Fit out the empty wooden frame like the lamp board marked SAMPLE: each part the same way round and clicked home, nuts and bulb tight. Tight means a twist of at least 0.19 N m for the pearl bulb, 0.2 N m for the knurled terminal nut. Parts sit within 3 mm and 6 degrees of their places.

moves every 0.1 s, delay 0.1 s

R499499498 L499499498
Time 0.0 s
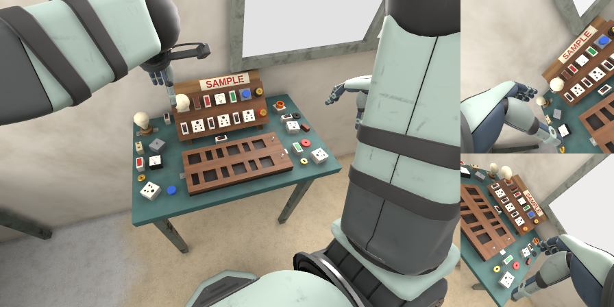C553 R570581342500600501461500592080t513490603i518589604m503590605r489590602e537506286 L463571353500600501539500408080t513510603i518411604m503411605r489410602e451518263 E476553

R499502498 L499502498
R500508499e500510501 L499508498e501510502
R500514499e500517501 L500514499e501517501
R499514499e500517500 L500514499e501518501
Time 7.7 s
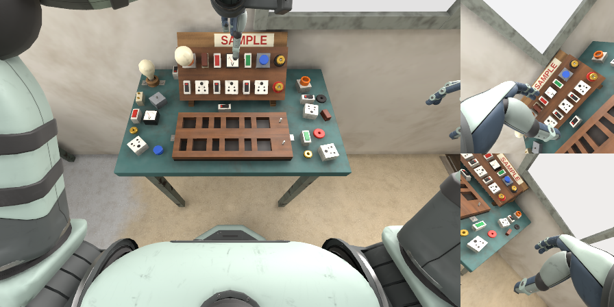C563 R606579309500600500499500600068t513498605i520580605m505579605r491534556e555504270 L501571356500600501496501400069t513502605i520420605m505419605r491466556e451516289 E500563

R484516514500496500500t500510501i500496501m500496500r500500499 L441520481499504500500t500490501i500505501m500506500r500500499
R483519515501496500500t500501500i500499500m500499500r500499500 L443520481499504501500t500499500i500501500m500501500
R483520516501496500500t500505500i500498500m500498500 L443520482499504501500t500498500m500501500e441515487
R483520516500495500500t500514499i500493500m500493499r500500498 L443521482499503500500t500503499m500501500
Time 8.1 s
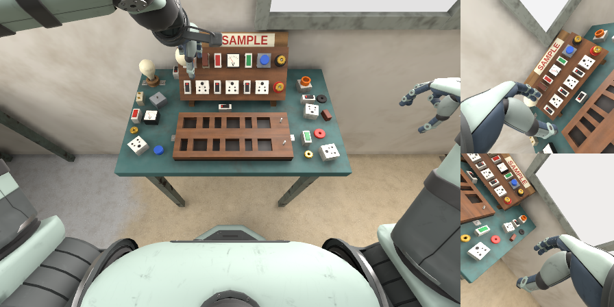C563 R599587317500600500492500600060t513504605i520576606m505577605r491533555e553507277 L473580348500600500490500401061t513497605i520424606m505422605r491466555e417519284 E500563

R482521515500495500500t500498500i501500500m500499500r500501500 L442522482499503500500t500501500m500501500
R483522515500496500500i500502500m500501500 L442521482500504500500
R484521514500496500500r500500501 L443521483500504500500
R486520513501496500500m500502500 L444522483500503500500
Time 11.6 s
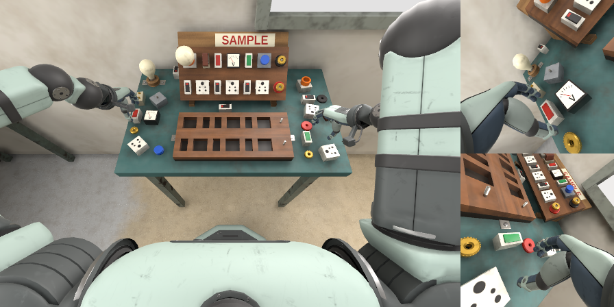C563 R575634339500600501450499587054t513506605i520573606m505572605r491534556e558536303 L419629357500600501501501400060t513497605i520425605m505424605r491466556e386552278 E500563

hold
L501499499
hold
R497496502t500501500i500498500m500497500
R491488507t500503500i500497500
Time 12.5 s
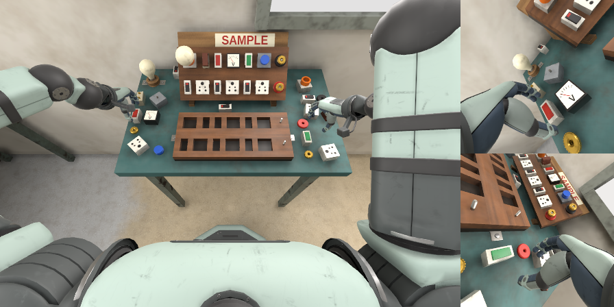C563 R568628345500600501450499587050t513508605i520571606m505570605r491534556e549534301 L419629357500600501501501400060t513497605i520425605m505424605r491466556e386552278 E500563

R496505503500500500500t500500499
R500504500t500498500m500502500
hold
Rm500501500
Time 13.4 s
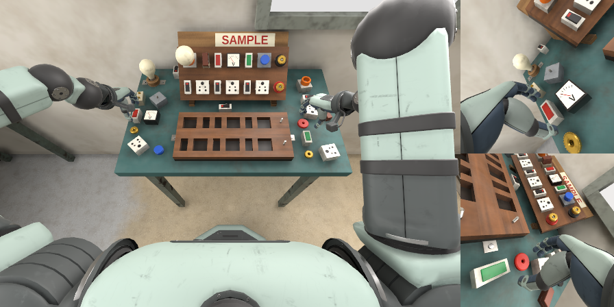C563 R565630348500600501450499587052t513507605i520572606m505572605r491534555e547535302 L419629357500600501501501400060t513497605i520425605m505424605r491466556e386552278 E500563

R497509501500500500500
R500505499
hold
hold
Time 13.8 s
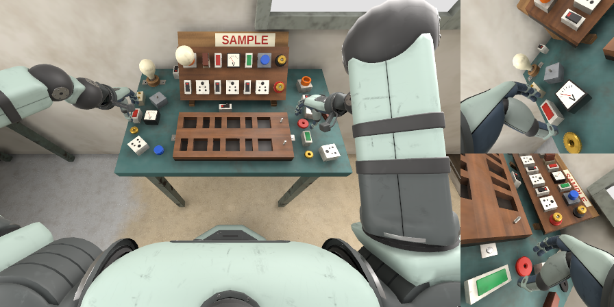C563 R563634349501600501450500587054t513506605i520572606m505573605r491534555e546537303 L419629357500600501501501400060t513497605i520425605m505424605r491466556e386552277 E500563

R500502499t500501500i500499500m500499500
R500506499t500505500i500496500m500495500
R501509499
R501510499t500504500i500496500m500495500
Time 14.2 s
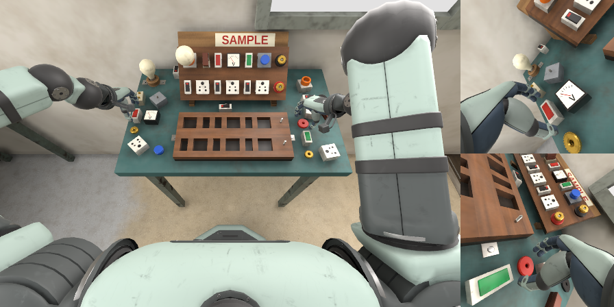C563 R563636349501600501450500587047t513509605i520569606m505569605r491534555e547539304 L419629357500600501501501400060t513497605i520425605m505424605r491466556e386552278 E500563

R501509499t500504500i500495500m500495500
R501506499t500504500i500495500m500495500
Rt500504500i500495500m500495500
Rt500504500i500494500m500495500
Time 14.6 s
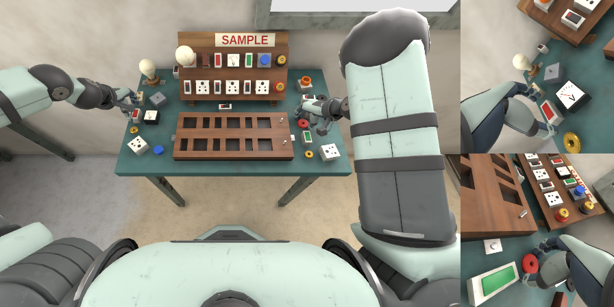C563 R563639349500600501450499587039t513512605i520565606m505564605r491534555e548541305 L419629357500600501501501400060t513497605i520425605m505424605r491466556e386552278 E500563

Rt500504500i500494500m500495500
Rt500505500i500494500m500495500
Rt500505500i500494500m500495500
Rt500501500i500499500m500495500
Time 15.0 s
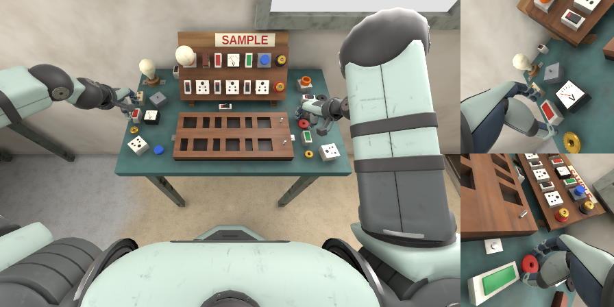C563 R563638349501600501450500587033t513513605i520558606m505559605r491534555e548541305 L419629357500600501501501400060t513497605i520425605m505424605r491466556e386552278 E500563

Rt500508499i500496499m500498499
Rt501516497i499494498m500496498r500500498
R499499499t501522495i499491497m500493497
R493489501r500500498
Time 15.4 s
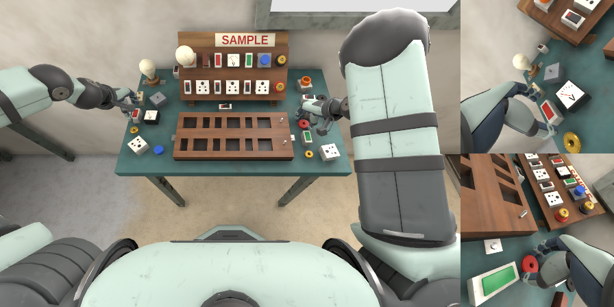C563 R563639349501600501450500587030t513514605i520557605m505558605r491534554e547541305 L419629357500600501501501400060t513497605i520425605m505424605r491466556e386552278 E500563

R486477501t502521495i499490497m499490497r500500498
R475469492t501514498i499492499m499493498r500500498e481471482
R466469479r500500498e483460474
R464473464t502514497r500500498e491455467
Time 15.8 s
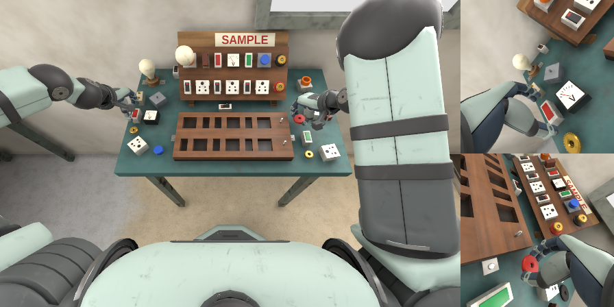C563 R553628346501600501451499587029t512515605i521556606m505558605r492534551e540529297 L419629357500600501501501400060t513497605i520425605m505424605r491466556e386552277 E500563

R468480454t502515497r500500498e500457465
R476488454t502517496i498492497m500492497r500500498e507467470
R484495463t502519496i498491497m500491497r500501498e511478479
R492503478t502520495i498490496r500501498e508492493
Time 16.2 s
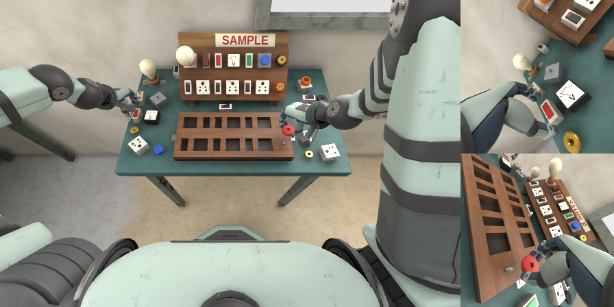C563 R542622329501600501451499587029t513515605i520557606m505557605r492534549e542514285 L419629358500600501501501400060t513497605i520425605m505424605r491466556e386552278 E500563

R497507490t501517496i499491497m500492497
R500505497t501515497i499493498m500493498r500501499
Rr500501499
hold
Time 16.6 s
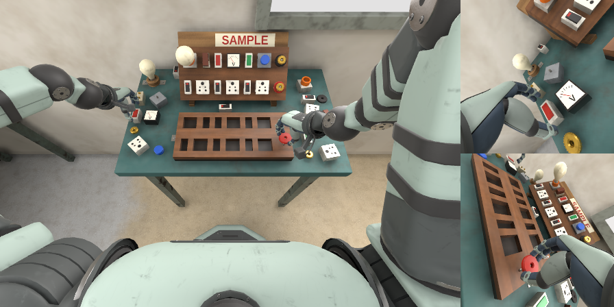C563 R541624326501600501451500587029t513515605i520557605m505557605r491535547e543514285 L419629357500600501501501400060t513497605i520425605m505424605r491466556e386552278 E500563

hold
R502500497501500500500
R502502496
R502504497501500500500
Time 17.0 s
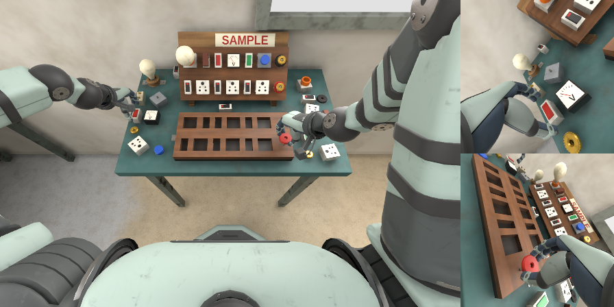C563 R541625325501600502451499587029t513515605i520557605m505557605r491536547e543514285 L419629358500600501501501400060t513497605i520425605m505424605r491466556e386552278 E500563

R502506499
R501506499
R501505499
R501503499
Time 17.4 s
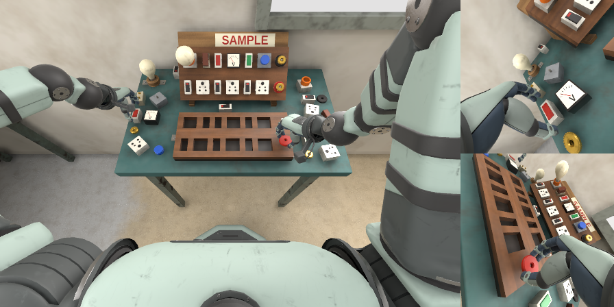C563 R541627325501600502451499587029t513515605i520557605m505557605r491536547e544516287 L419629357500600501501501400060t513497605i520425605m505424605r491466556e386552278 E500563

hold
hold
R501504499
R501507499
R501508499
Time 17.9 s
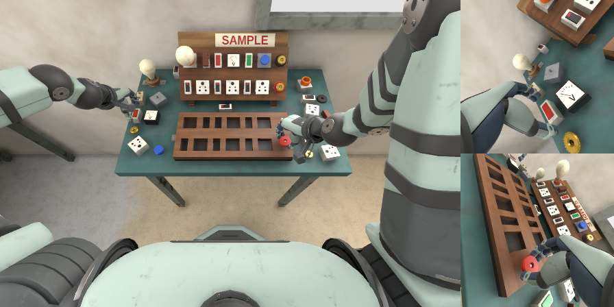C563 R542629325501600502451499587029t513515605i520557605m505557605r491536547e545518289 L419629358500600501501501400060t513497605i520425605m505424605r491466556e386552278 E500563

R500508499
R500506499
R501503499
R501501499
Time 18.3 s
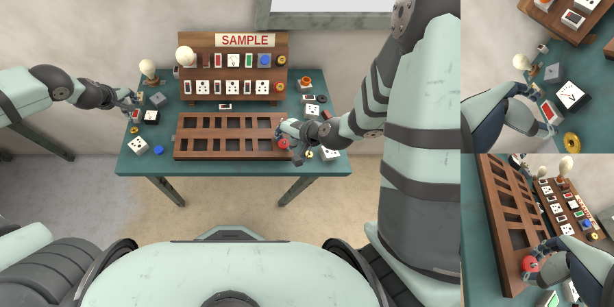C563 R541632325501600502451499587029t513515604i520557605m505557605r491536547e545520291 L419629357500600501501501400060t513497605i520425605m505424605r491466556e386552278 E500563

Rt500516497i499492498m500493497
Rt500518497i499491498m500492497
Rt500519496i499490498m500491497
Rt500516497i499492498m500493497 Li500501500m500502500
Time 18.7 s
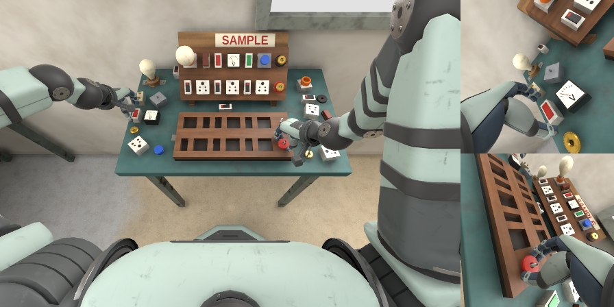C563 R541632325501600502451499587029t513515605i520556605m505557605r491536547e545520291 L419629358500600501501501400060t513497605i520425605m505424605r491466556e386552278 E500563

R501500498t500505499i499498499m500498499 L501502500t500498499i500505500m500505500
R502500497t500499500i500501500m500501500 L501505500
L501508500t500497500i500505500m500505500
Rt501499500i500501500 L501509499t500495500i500505500m500505500
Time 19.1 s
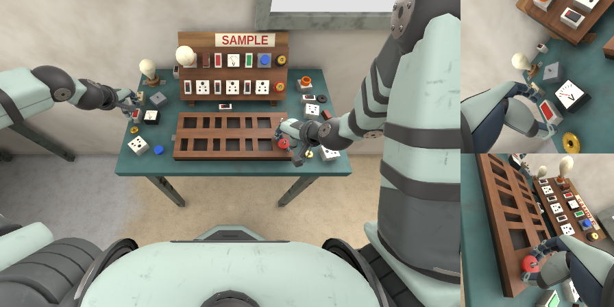C563 R542631325501600502451499587031t512515604i520558605m505559605r491536547e545519291 L419630358500600501501501400054t513495604i520428605m505428605r491466556e386553278 E500563

Rt501499500m500501500 L501508499t500494500i500505500m500505500
Rt501496500i500503500m500503500 L501506499i500505500m500505500
Rt500493500i500509500m500509500r500499502 Lt500495500i500505500m500505500
Rt500491500i500510500m500509500r500498505 Lt500496500i500505500m500505500
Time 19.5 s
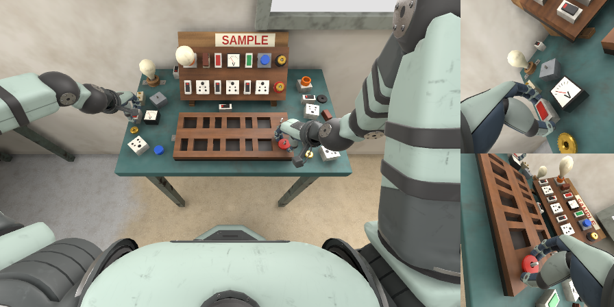C563 R542631325501600502451499587035t513513604i520560606m505561605r491536547e546519291 L419634358500600501501501400043t513490604i520434605m505434605r491466556e386554279 E500563

Rt500492500i500507500m500506500r500498505 Li500502500m500501500
Rr500499505 L501500499500501500500t501486498i500505499m500505498r500500498
Rr500500504 Lt501477496i499509498m500509497
Rt500499500 Lt502475495i499511498m500511497r500500497
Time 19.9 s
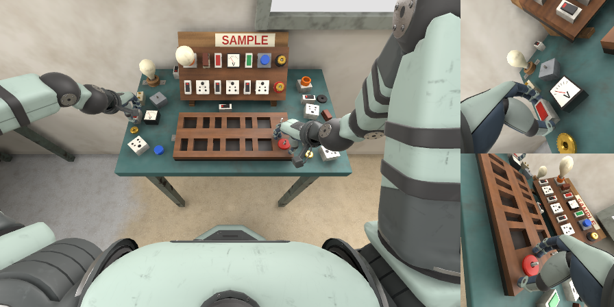C563 R542632325501600502451499587051t513505604i520569606m505569605r492534553e546519291 L419634358500600501500501400040t513488604i520436605m505436605r491466555e386554279 E500563

Rt500501500r500500502 L500499499t502474494i499513497m499512497
R501499499 Lr500500498
Rt500502500 Lr500500498
Rt500503500 Lr500500498
R501496499t500497500i500506500m500506500 L501492499
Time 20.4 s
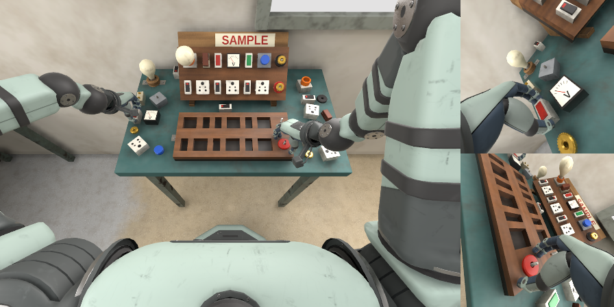C563 R542631324501600502451499587051t513505604i520569606m505569605r492534555e546519291 L419634358500600501500501400038t513487604i520437605m505436605r491466552e386554279 E500563

R502490499500498500500i500507500m500507500 L501479499r500500498
R507486499500494500500t500497500 L504470499
R513485497500489501500 L509468497e502490498
R519488496500483501500 L523471496r500499498
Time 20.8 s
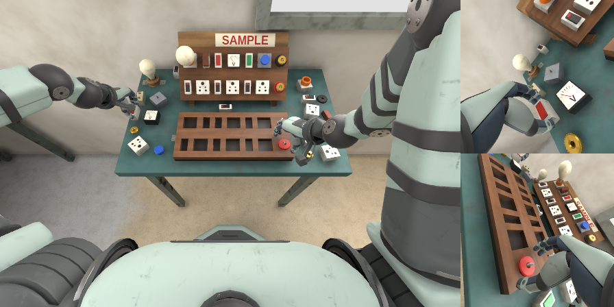C563 R543628324501600502447499585059t513503604i520575606m505575605r492534555e548517288 L419627358501600501500501400038t513487604i520436605m505436605r491466549e386551278 E500563

R524491497500479500500 L540476494
R526494497500476499500 L552482493
R526497496500475500500 L557488492
R526499495500475500500 L558493491r500499499
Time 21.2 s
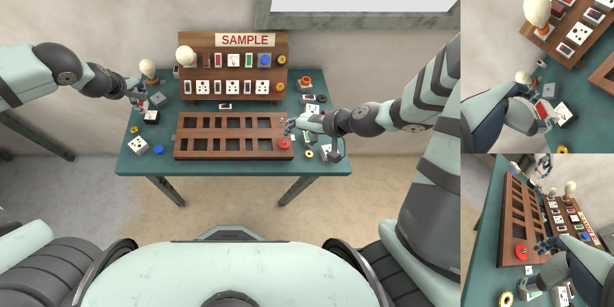C563 R551624323501600502425499566060t513503604i520576606m505576605r492534555e560515287 L434617356501600501500501400038t513487604i520436605m505436605r491465548e392544282 E500563

R526500495500476500500 L559496491500501500500e539487529
R526501495499476499500 L559499491e543491529
R525502495499475499500 L558502491e547492527
R524503495500475500500 L558505491e551495525
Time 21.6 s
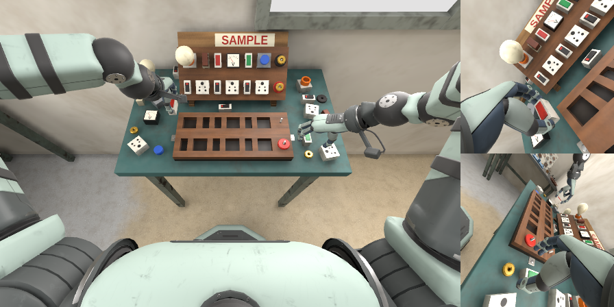C563 R562624322500600501406500535060t513503604i520576606m505576605r492534555e570520288 L459615352500600501499501400038t513487604i520436605m505436605r491464547e408538293 E500563

R524505495500476500500 L557508491e553499523
R523506495500478500500 L551511492e549504519
R520506496500480499500 L540514493
R515507496500484499500 L525515495
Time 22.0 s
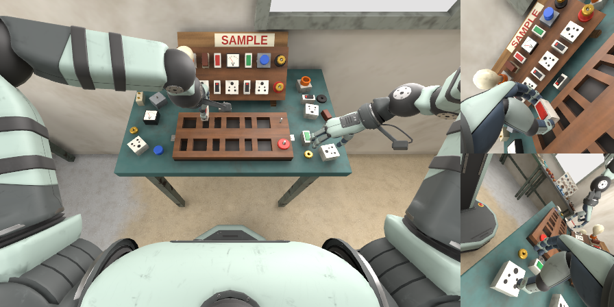C563 R573626319500600501400500496060t513503604i520576606m505576605r492534555e577528292 L485620348500600500499500400038t513487604i520436605m505436605r491464547e433538304 E500563

R509507497500489499500 L511513497
R505506498500493500500 L501508499
R501505499 L498504499
R500504499
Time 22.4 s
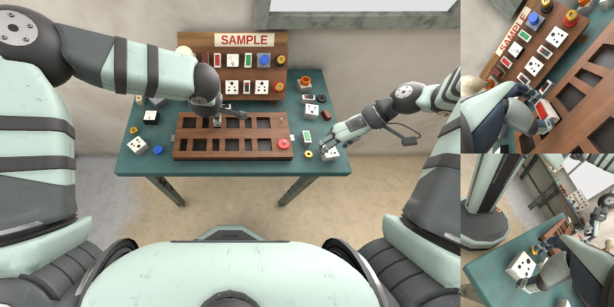C563 R577629319500600500402500481060t513503604i520576606m505576605r492534555e578531294 L490624347501600500499500400038t513487604i520436605m505436605r491464547e437540305 E500563

hold
hold
hold
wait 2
R498498499 L498499499
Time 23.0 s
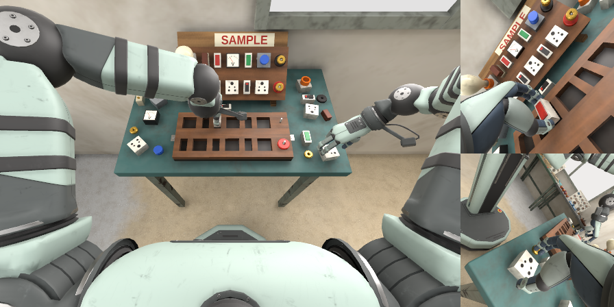C563 R578630319500600500402500480060t513503604i520576606m505576605r492534555e579532295 L490625347501600500499501400038t513487604i520436605m505436605r491464547e437540305 E500563

R497498499
L498499499
hold
hold
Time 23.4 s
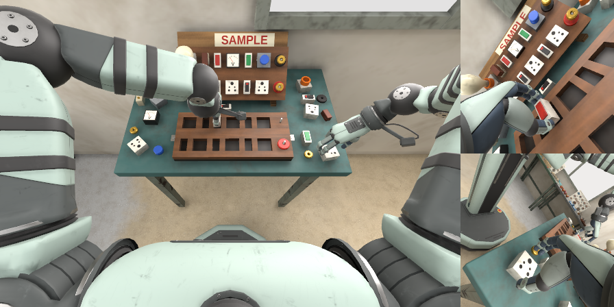C563 R577630319500600500402500480060t513503604i520576606m505576605r492534555e578532295 L490625347501600501499501400038t513487604i520436605m505436605r491464547e437540305 E500563

hold
L500502499500500501500
L500505500500499502500
L500505500
L500504499
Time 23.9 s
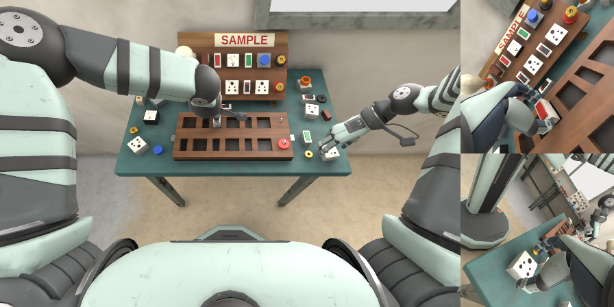C563 R577630319500600500402500480060t513503604i520576606m505576605r492534555e578532295 L490626347499600500500500400038t513487604i520436605m505436605r491464547e439541306 E500563

L499503499
L499502499
L499501499
hold
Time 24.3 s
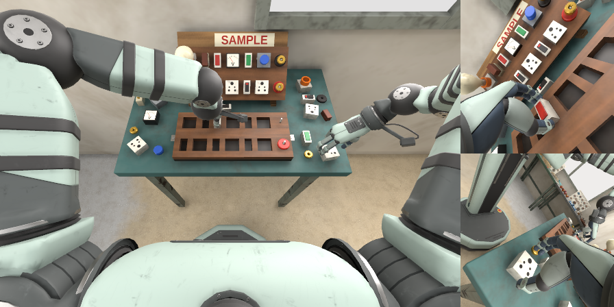C563 R577630319500600500402500480060t513503604i520576606m505576605r492534555e578532295 L490627347499600500500500400038t513487604i520436605m505436605r491464547e439541306 E500563

hold
L499503498500495501500t501470492i498516497m500514496
L499506498499490502500t503460485i498521494m500520493
L499508498499491502500t503459484i498522494
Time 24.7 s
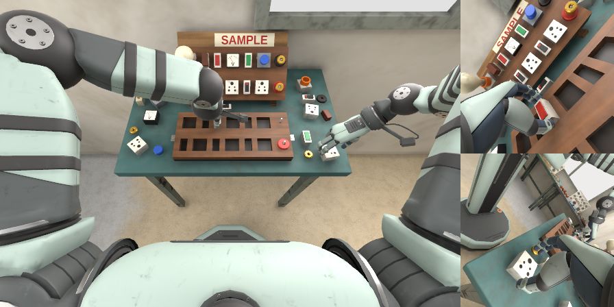C563 R577630319500600500402500480060t513503604i520576606m505576605r492534555e578532295 L490628347499600501503501400038t513487604i520436605m505436605r491464547e440541306 E500563

L498509498499494501500t505458483i498523493m499522492
L497509498499496501500t507458483
L498508498
L497508497
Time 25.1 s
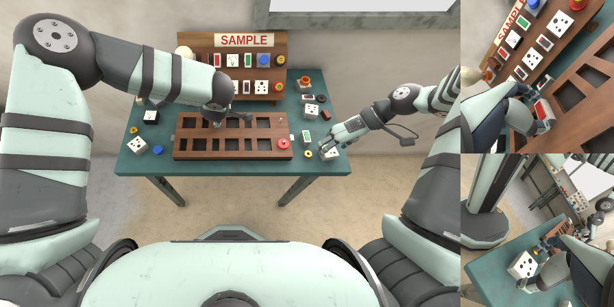C563 R577630319500600500402500480060t513503604i520576606m505576605r492534555e578532295 L490630348497600500512500401037t509486604i520437605m506436605r491464547e445543307 E500563

L497511497499500500500
L497513497t509458483r500499500
L497514497t508458483i498522494
L497516497
